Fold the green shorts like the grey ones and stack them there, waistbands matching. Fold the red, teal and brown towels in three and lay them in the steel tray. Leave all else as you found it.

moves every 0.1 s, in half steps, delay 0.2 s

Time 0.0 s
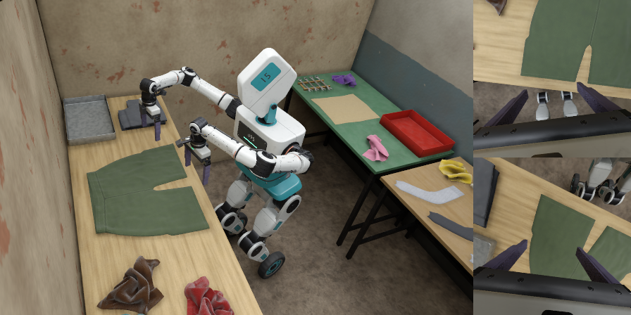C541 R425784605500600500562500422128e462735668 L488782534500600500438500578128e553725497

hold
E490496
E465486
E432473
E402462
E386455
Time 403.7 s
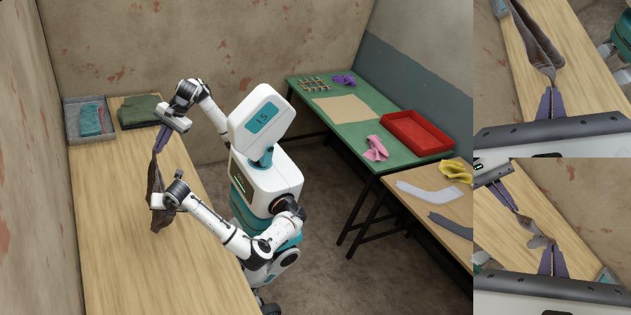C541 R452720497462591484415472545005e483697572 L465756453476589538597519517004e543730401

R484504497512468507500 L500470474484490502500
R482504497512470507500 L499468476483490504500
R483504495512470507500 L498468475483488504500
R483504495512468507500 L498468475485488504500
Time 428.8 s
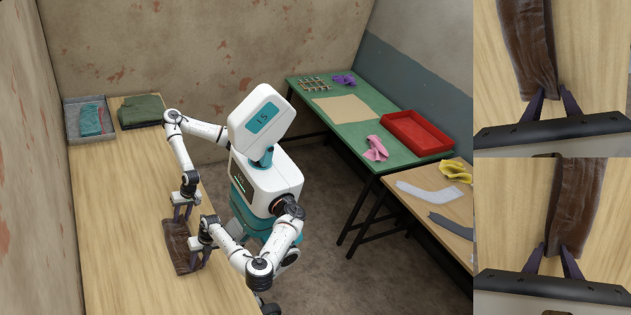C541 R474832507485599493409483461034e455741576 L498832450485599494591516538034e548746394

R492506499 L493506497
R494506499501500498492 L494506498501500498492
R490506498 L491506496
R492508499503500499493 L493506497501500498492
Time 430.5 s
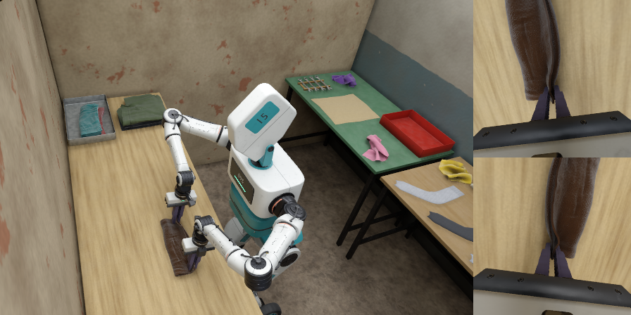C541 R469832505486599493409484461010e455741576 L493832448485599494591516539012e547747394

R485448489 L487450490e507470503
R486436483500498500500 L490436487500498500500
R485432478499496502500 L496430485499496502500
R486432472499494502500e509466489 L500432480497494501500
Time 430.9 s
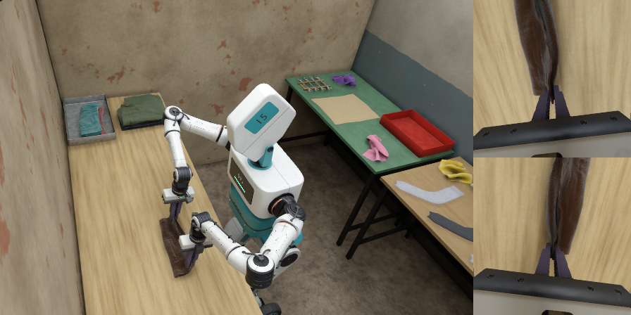C541 R466823503486599494409485461010e456738577 L491823446486599494591515539011e548743394

R486432468499492502500e510466482 L503434477497492501500
R485434463499488502500e509472480 L502436475499490502500
R482440460499488502500e508478477 L502438470499488502500
R478444454498488504500 L501444468497486501500
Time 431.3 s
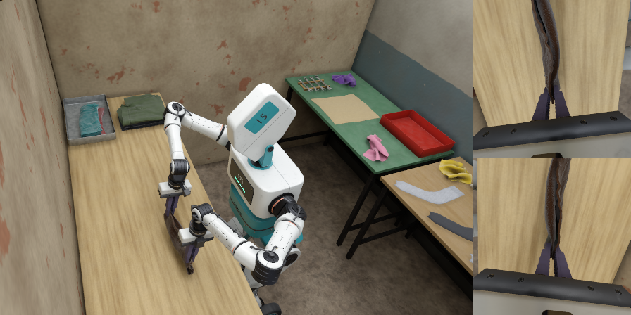C541 R463808497485599492412484456010e458731575 L491808441485599492588517544011e553736394

R476450449498486504500 L502450464497486501500
R475456446498484504500 L501456461497486503500
R474460443497484503500 L502460460498484504500
R475466446497484503500 L503466462498484504500
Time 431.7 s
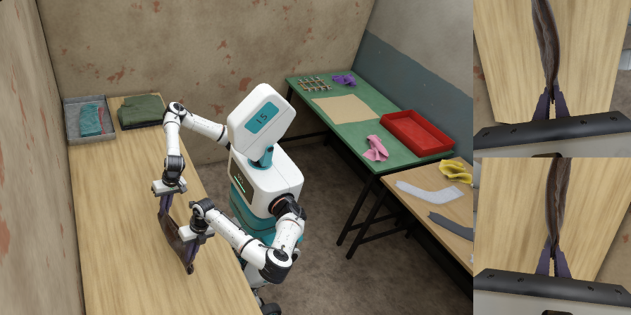C541 R458796486485598490416482448010e460727568 L491796434485598490583518552011e558732393

R477472451498486504500 L502472466497486503500
R482480462498488504500 L500480474497490501500
R487488475498492504500 L499488482499494502500
R492494488 L499494491
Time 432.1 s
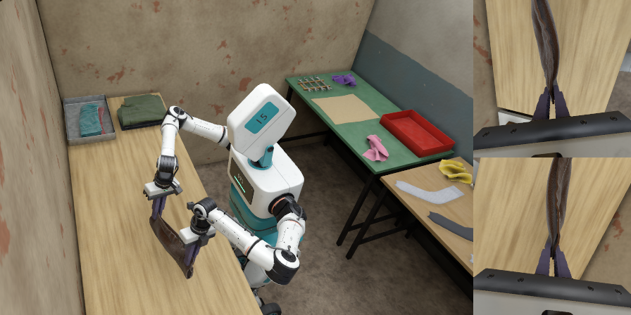C541 R453789475484598487423480440010e461726559 L491789426484598487577521561011e563731392

R500498496
hold
R500500500500498500500 L500500500
hold
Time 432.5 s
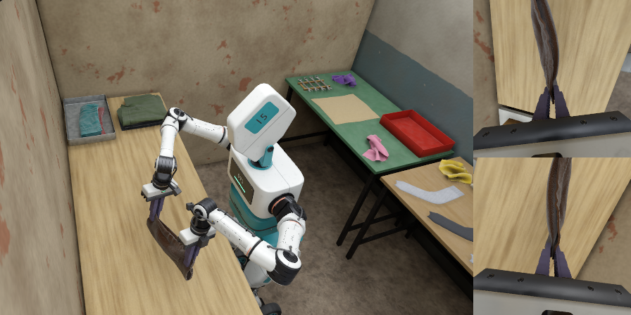C541 R452788472484598487424479438010e462725556 L491788424484598486576521562011e564731391

hold
hold
hold
R500500500499498502500
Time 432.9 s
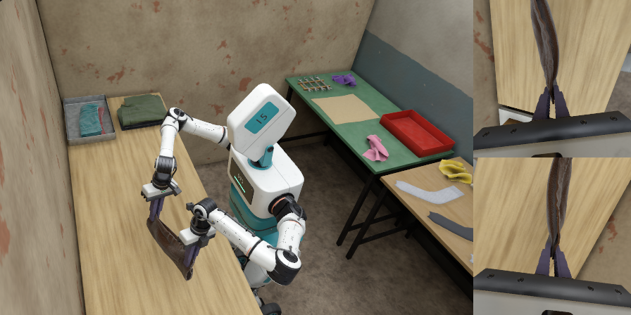C541 R452787472484598487424479438010e462725556 L491788424484598486576521562011e564731391

hold
hold
hold
hold
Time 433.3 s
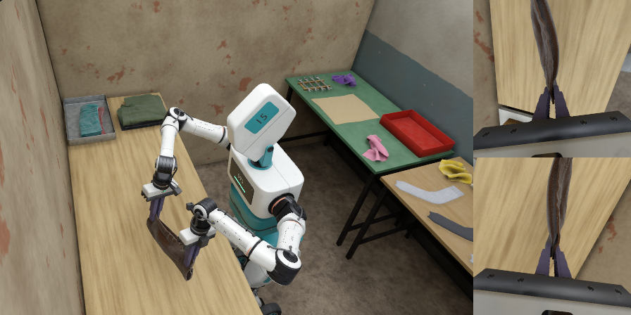C541 R452788472483598486425478438010e462725557 L491788424484598486576521562011e564731391

hold
hold
hold
B499500497
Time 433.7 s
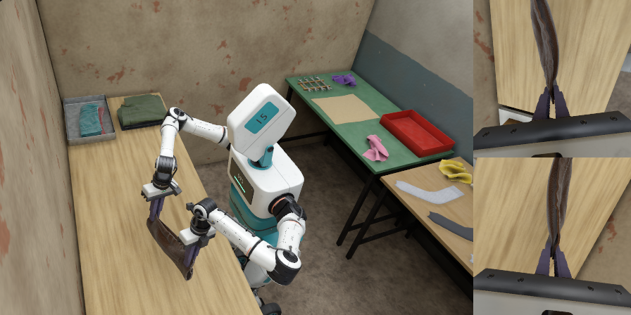C541 R452787472483598486425478438010e462725557 L491788424484598486576521562011e564731391

B498500492
B496500485
R499500502 B495500478
B493500471
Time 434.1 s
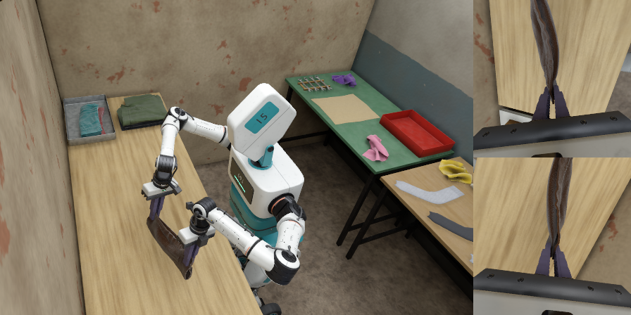C541 R452788474483598486424478439010e462725558 L491788425484598487576521561011e563731392

R499500502 B491500465
L499500502 B490501459
B489501454
R500500500500502500500 B487501448
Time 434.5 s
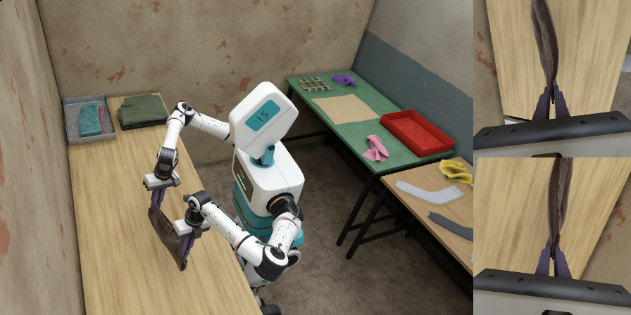C541 R451788485482598488419478445010e469725568 L485788433483598488581521554011e555731394

R500500502 B486500443
L500498502 B485500439
B484501435
B483502430
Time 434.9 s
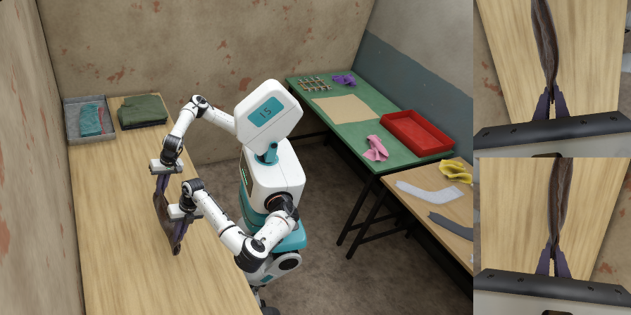C541 R452788510480598491411478461010e482725586 L477788453481598491590521539011e540731400

R502500500500502500500 B482502427
B482501424
B481501422
R500500500500502498500 B480501420
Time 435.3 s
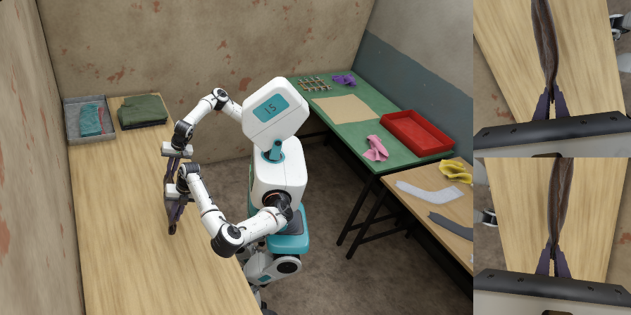C541 R458788534479598495405478478009e505725605 L472788473479598495595521521011e522731411

B480501418
B480502417
B480502417
L500500500 B480502418
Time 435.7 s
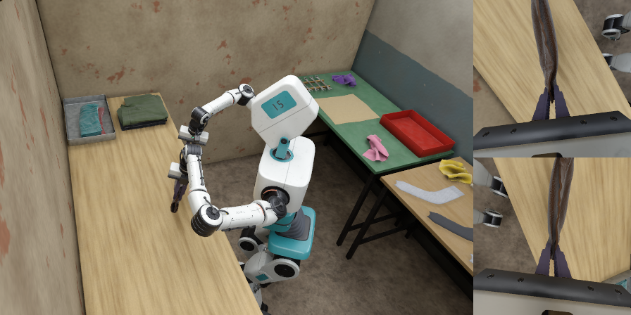C541 R476788568479598501402479506009e536726621 L472788505479598501598521494011e504731429

B480501418
B480501419
B481501421
B481502424
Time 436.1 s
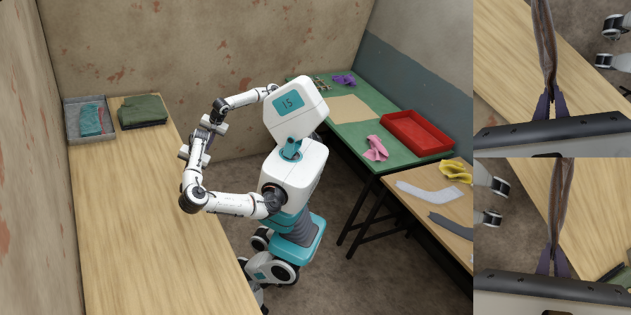C541 R499788592480598506407479531009e571726629 L479788534480598506593521469011e492731452

B482502426
B483501429
B484501433
B485501438
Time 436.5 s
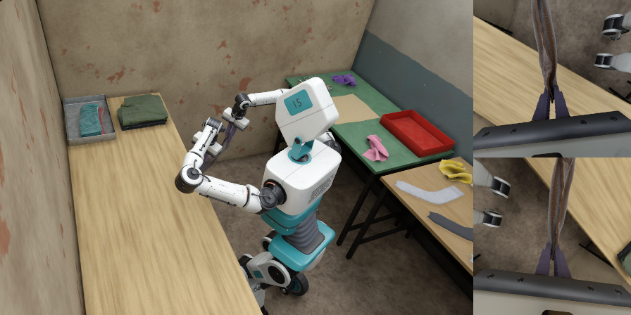C541 R525788609482598511417479552009e604726628 L492788557482598511583521448011e485731475

B486501443
L498500499 B487500447
B488500452
B490500458
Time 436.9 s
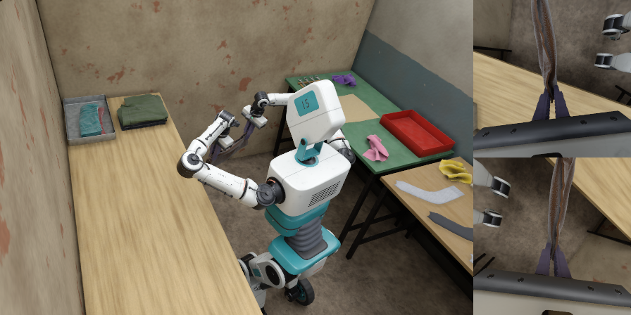C541 R549788618484598514428479566009e631726621 L507788573484598514572521434010e484731494

B491501464
R498500499 L498500499 B493501470
B494500477
B496500483
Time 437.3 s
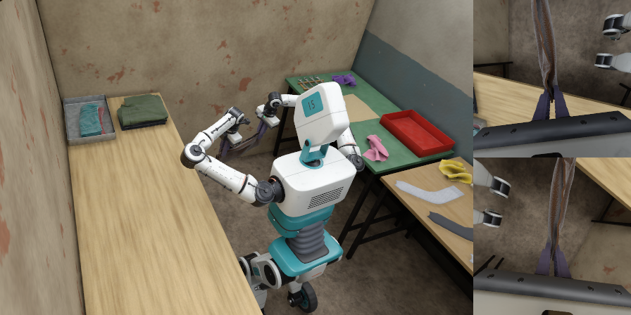C541 R565788622486598516437479575009e648726614 L517788582486598516563521425010e486731507

R497500501 L499500497 B498500489
hold
B503500500
B509500501
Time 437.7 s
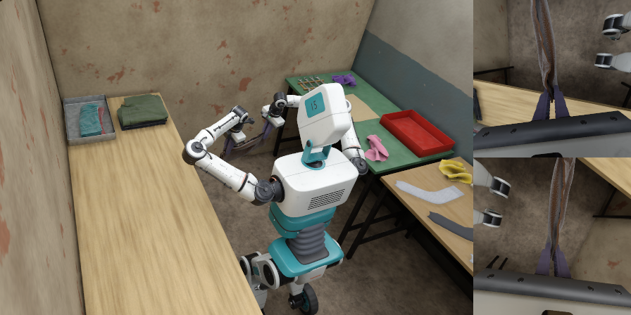C541 R571788622487598517440479578009e655726610 L522788584487598517559521422010e486731513

L499500502 B516500500
B523500500
B530500500
B536500500
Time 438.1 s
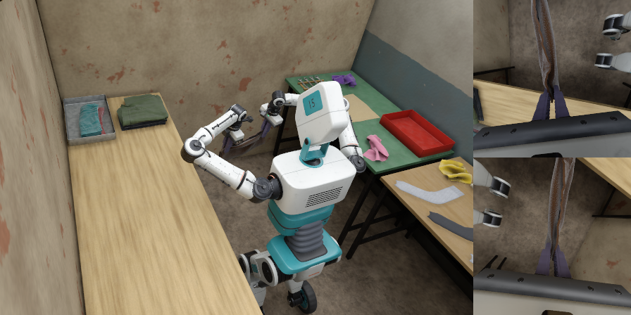C541 R569788627487598517440479577009e653726613 L519787589487598517560521423010e485731516

B542500499
B547500499
B551500500
R500500500 B555500500
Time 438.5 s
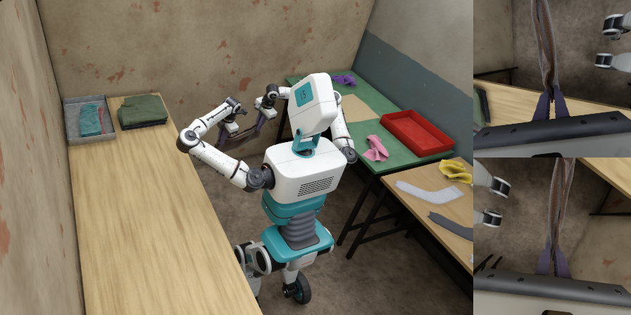C541 R563788640487598517440479577009e647726628 L513787602487598517560521423010e478731530

B560500500
B564500500
B566500500
B568500500
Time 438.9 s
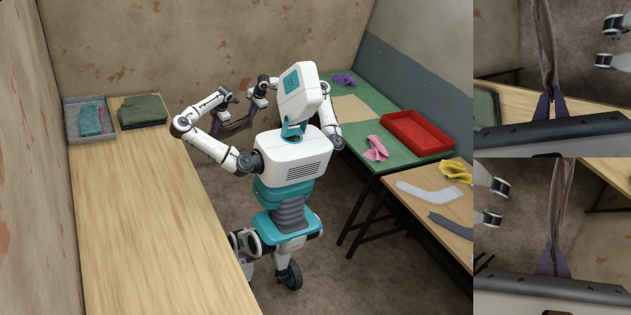C541 R551788665487598517440479578009e637726650 L502787627487598517560521423010e468731552

B569500500
B571500500
B571500499
B571500499
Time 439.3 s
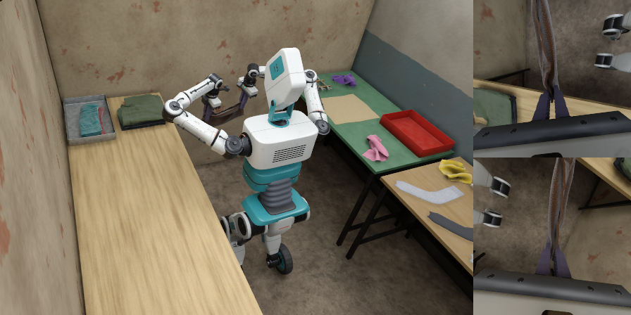C541 R539788693487598517440479578009e624726677 L489788655487598517560521423010e456731580

B569500500
B568500500
B565500500
B562500500
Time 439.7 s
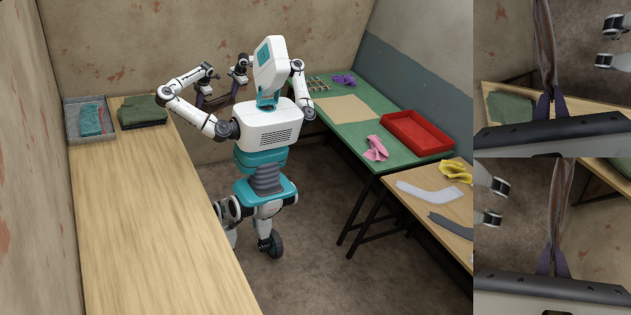C541 R528788719487598517441479578009e611726706 L478788681487598517559521422010e443731609

B559500500
B556500500
B551500500
B545500500
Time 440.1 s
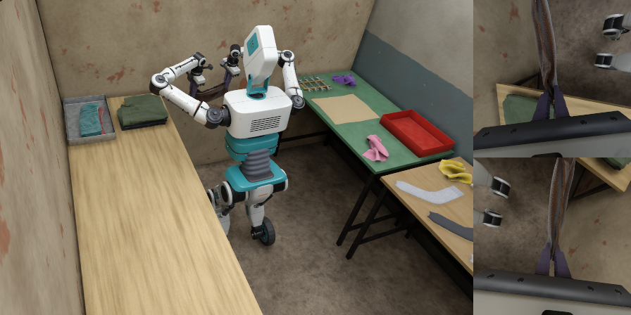C541 R515788747487598517441479578009e600726732 L465788709487598517559521422010e432731635

B540500500
B534500500
B528500499
B522500499
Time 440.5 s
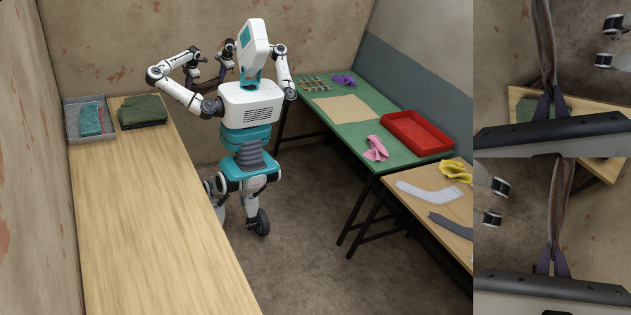C541 R507788765487598516441479578009e591726751 L457788727487598517559521422010e423731654

B516500500
B509500501
hold
B501500505
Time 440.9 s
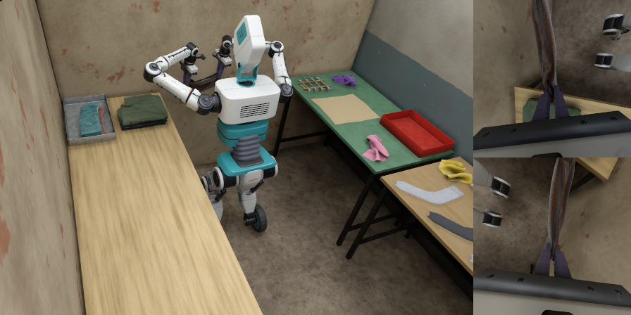C541 R503788773487598516441479578009e587726760 L454788735487598517559521422010e419731663

B504500513
B507500522
R497502501500500500500 B510500529
B512500536
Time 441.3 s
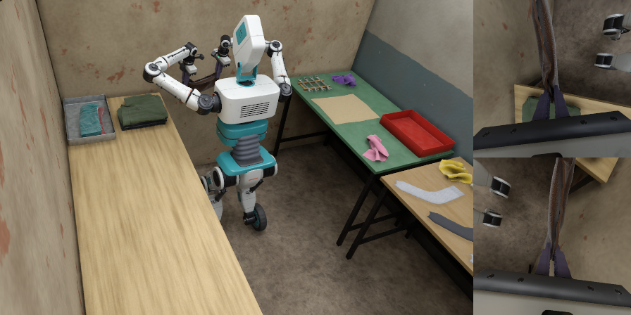C541 R500788773486598516439479576009e585726762 L451787734486598517561521424010e418731662

L498500499 B515500543
L498500499 B517501549
L498500499500498500500 B518501555
R498498499500498500500 B520501561
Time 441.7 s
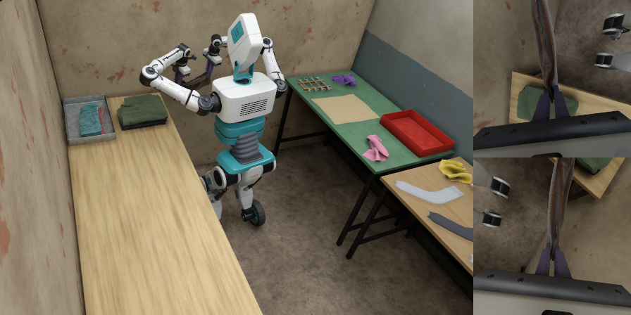C541 R483788771485598515430479568009e571726770 L440788727484598515570521432010e416731652

B522501566
B523502570
B524502574
L500500497500498500500 B525502577
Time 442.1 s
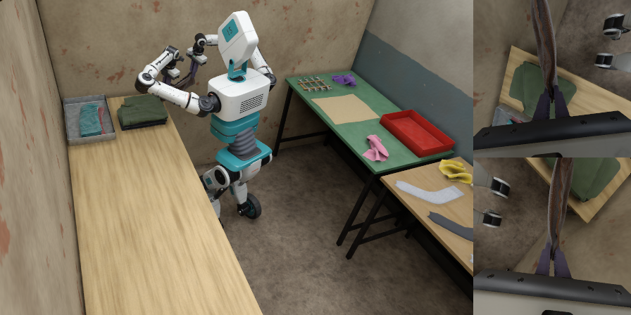C541 R457787765482598511418479554009e544726780 L423788712482598511582521447010e414731636

R500500500501498501500 Le503492500 B526502579
B527502581
R500500500500498500500 B527502582
B526502581
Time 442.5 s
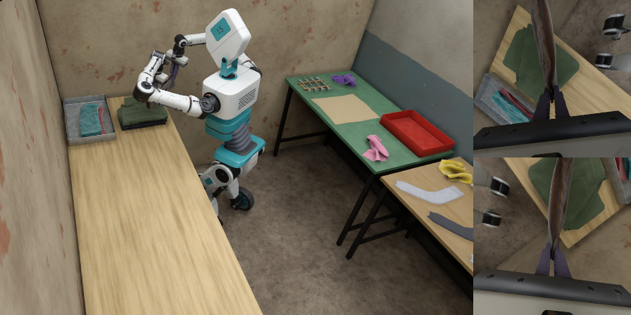C541 R428788749479598507408478532009e509725785 L407788690480598507592521468010e417730614

B526502580
B526502579
B526502578
B525501575
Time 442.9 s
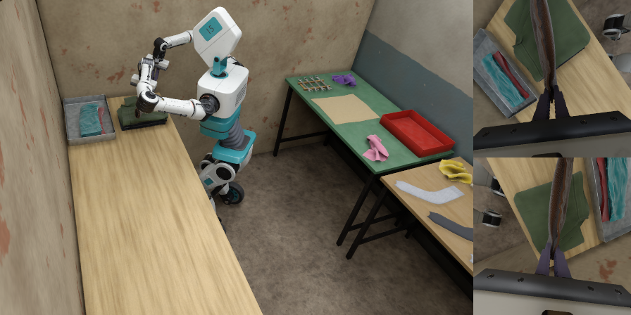C541 R402788726479598501403479508009e472725781 L397788664479598501597521492010e425730592

B523501571
B521501566
B520501561
L500500500 B519501556
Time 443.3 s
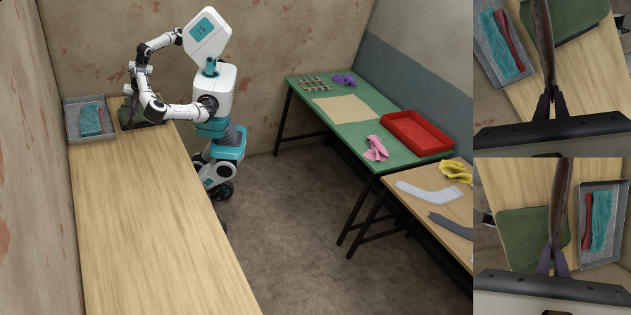C541 R384788701479598496403479485009e439725770 L393788639479598497597521515010e437730575

B517501550
B514501544
B512501537
R502500502 B510500530
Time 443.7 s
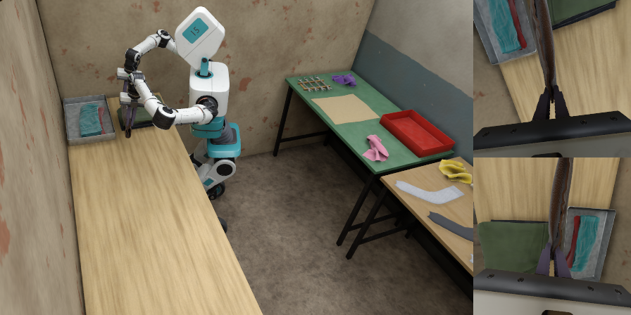C541 R374788680480598493407479470009e416725756 L394788620480598493593521531010e449730564

L500500502 B507500522
B505500514
R500498502 L500498502 B502500507
hold
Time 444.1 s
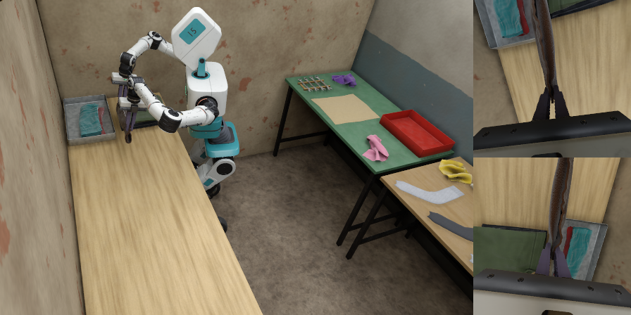C541 R371788669480598491410479462009e405726747 L396788611481598491590521538010e456730559

hold
R502500500
L500500500500500500500
R500500500 L500500500
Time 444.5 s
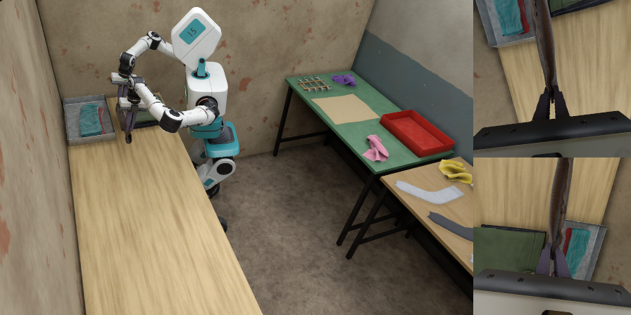C541 R371788668480598491410478461009e404726746 L396787611481598491590521539010e457730559

hold
hold
hold
hold
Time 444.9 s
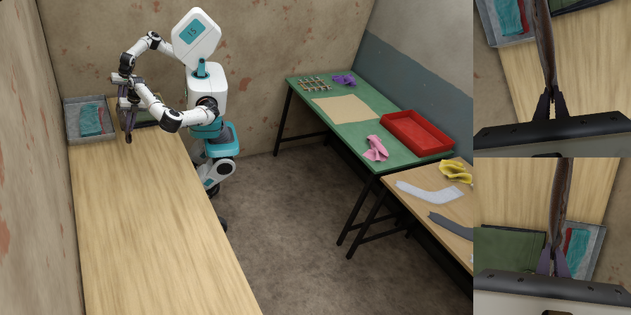C541 R371788668480598491410478461009e404726747 L396787611481598491590521539010e457730559

hold
hold
hold
hold
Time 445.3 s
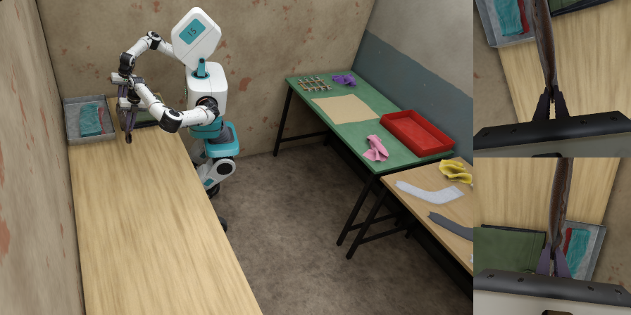C541 R371788668480598491410478461009e404726746 L396788611481598491590521539010e457730559

hold
hold
hold
hold
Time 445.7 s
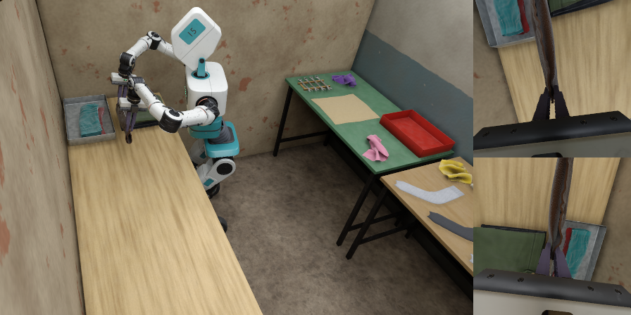C541 R371788668480598491410478461009e404726746 L396788611481598491590521539010e457730559

hold
hold
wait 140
R491498505 L489498505
R479498509500500502500 L479498509500500502500
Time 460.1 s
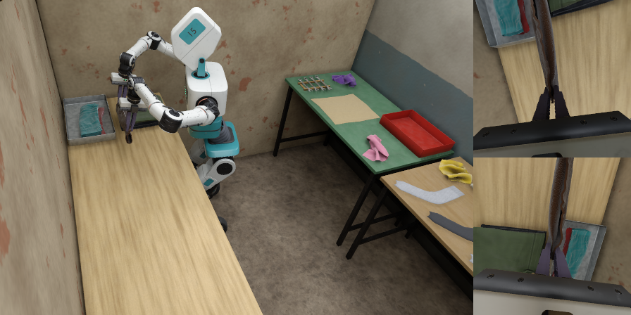C541 R371788668480598491410478461009e404726746 L396788611481598491590521539010e457730559

R464498518498500504500 L464498516497500506500
R455498523497498506500 L453496520497500508500
R446496526497500508500 L443496525497500508500
R440496527497500510500 L436496526497500508500
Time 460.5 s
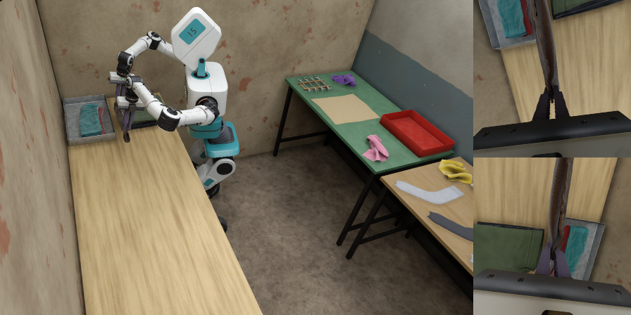C541 R368787669480597491410478462009e404726748 L393787612480598491590522538010e453729562

R438496531499500510500 L436498528497500510500
R438498531497500510500 L436498528497500512500e465490540
R438498529497500510500 L436498528497500510500e467492542
R438500531497500510500 L434498528497500512500e467496542
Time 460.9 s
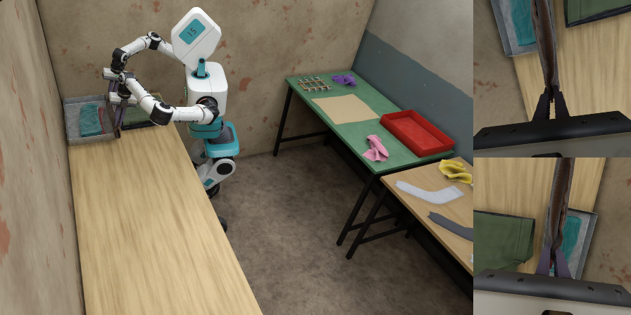C541 R354787676474596489412471462009e403728752 L378787618474596488588528537010e444728570

R438500531497500512500 L436500528497500512500
R438498531495500511500 L436500528497500512500
R440500531495500511500 L436500530497500512500
R440502533497500512500 L436502530495500511500
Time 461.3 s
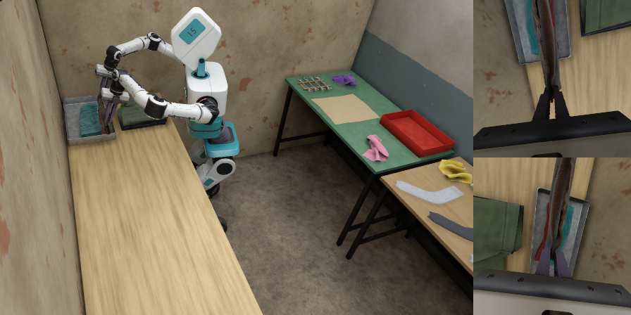C541 R342787682469594486414466463009e403731755 L365786624468594486586535537010e437727579

R440502533497500512500 L436502530494500513500
R440504533494500513500 L438504531494500513500
R442506533494500513500 L438506533494500513500e477506554
R442506533494500513500 L438506533496500514500e477508556
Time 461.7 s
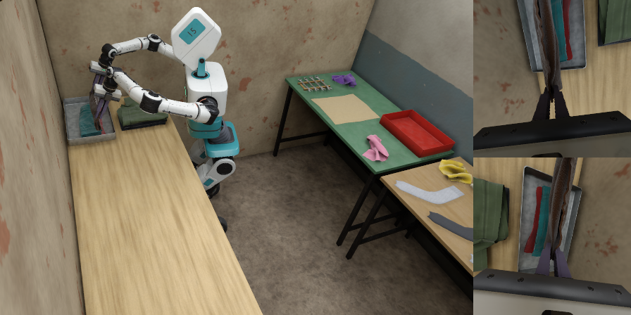C541 R329787689462591484417458464009e402734758 L351787631462591483584542536010e429729590

R440508531494500513500 L436508528496500514500e480514552
R438512527494500513500 L437512524494500513500
R441522519494500513500 L440522517494500513500
R444534509496500514500 L444536509494500513500
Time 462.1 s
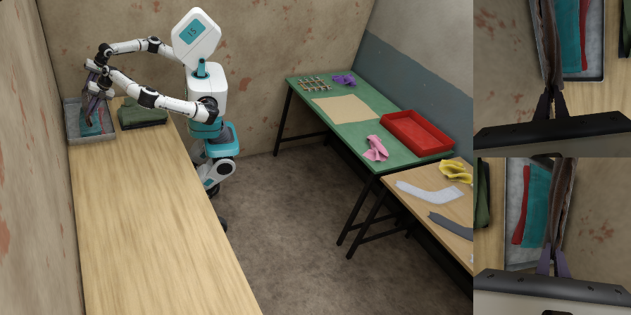C541 R314789697453586479421449466009e402739760 L336789639453586480579551534010e424731603

R457550503497500512500 L457550503497500512500
R474560501 L474560501
R495562505502500496500 L496564503502500496500
R517562510506500487500 L517564508506500487500
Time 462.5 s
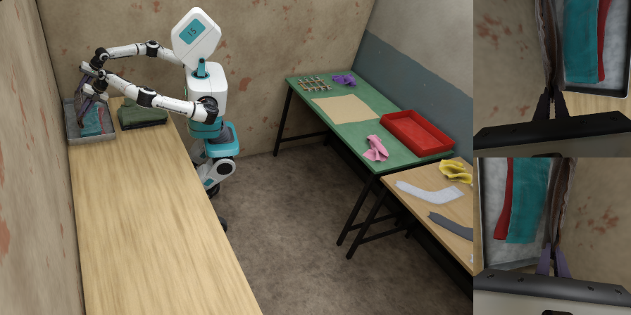C541 R302796700446581477426441468009e400745759 L324796641446581477574559532010e420739612

R533558514508502481500 L531558512508500483500e496520500
R538554517509502479500 L538554515509500479500e498516502
R542546517509500479500 L542546517509500477500
R542538517509500479500 L542538519509500479500
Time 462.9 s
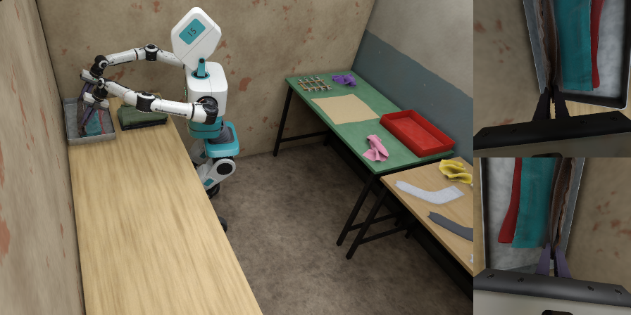C541 R305810702453586480421449466009e399750757 L326810643453586480579551534010e419745613

R538528517508500481500 L538528517508500481500
R533520512508500483500e495496487 L533520512506500483500
R527514509506500487500e495494489 L525514509506500487500
R519508508505500489500 L519508506505500491500
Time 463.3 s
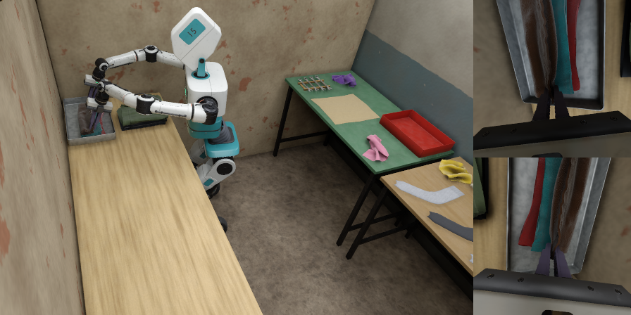C541 R313818705466593485415463464009e399752757 L335819647466593486586537537010e418749613

R509504505 L510502503
L504500502500500498500
R500500500500500498500
L500500500
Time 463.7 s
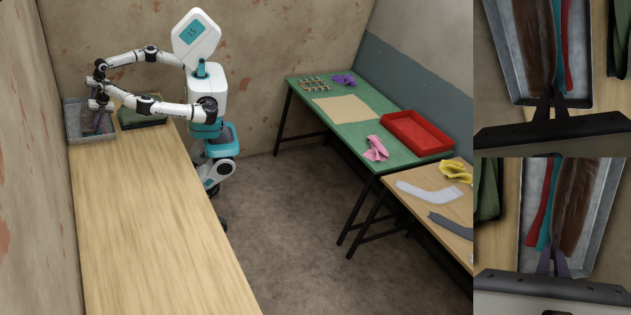C541 R317821707473596488412470463009e399751756 L339821648473596489588529538010e418750612

hold
R502500500
hold
hold
